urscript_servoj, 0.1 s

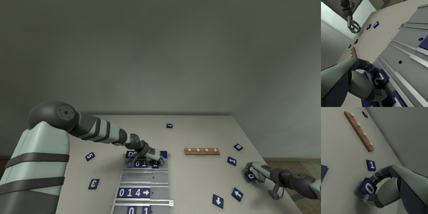R joints 154 49 -42 118 -24 3 -72, 378 -436 37, 2 0 -100, 98 21 2, 32, tips 13 15 104, 20 59 105, 5 59 105, -8 34 52. L joints 118 14 23 107 -11 -15 -88, 429 41 26, -1 -1 -100, 0 100 -1, 46, tips 13 -9 105, 20 -68 106, 6 -68 106, -9 -35 49. Torso joints 677. Base. Camera 140 0 642, 78 2 -62, 3 -100 0
servoj([2.6841, 0.8553, -0.7314, 2.0602, -0.4227, 0.0476, -1.2610]) # right
rq_move(153) # right
set_thumb([0.013, 0.015, 0.104]) # right
set_index([0.020, 0.059, 0.105]) # right
set_middle([0.005, 0.059, 0.105]) # right
set_ring([-0.008, 0.034, 0.052]) # right
servoj([2.0656, 0.2504, 0.3989, 1.8621, -0.1923, -0.2569, -1.5320]) # left
rq_move(109) # left
set_thumb([0.013, -0.009, 0.105]) # left
set_index([0.020, -0.068, 0.106]) # left
set_middle([0.006, -0.068, 0.106]) # left
set_ring([-0.009, -0.035, 0.049]) # left
set_torso([0.677])
set_base([0.000, 0.000, 0.0000])

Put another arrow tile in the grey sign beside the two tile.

servoj([2.6709, 0.7565, -0.6159, 2.1289, -0.3975, 0.0168, -1.2760]) # right
rq_move(201) # right
set_thumb([0.013, 0.029, 0.102]) # right
set_index([0.019, 0.051, 0.103]) # right
set_middle([0.005, 0.051, 0.102]) # right
set_ring([-0.008, 0.034, 0.050]) # right
servoj([2.0824, 0.2923, 0.3577, 1.8765, -0.2062, -0.2811, -1.5723]) # left
rq_move(103) # left
set_index([0.020, -0.070, 0.106]) # left
set_middle([0.006, -0.069, 0.106]) # left
set_ring([-0.008, -0.034, 0.054]) # left
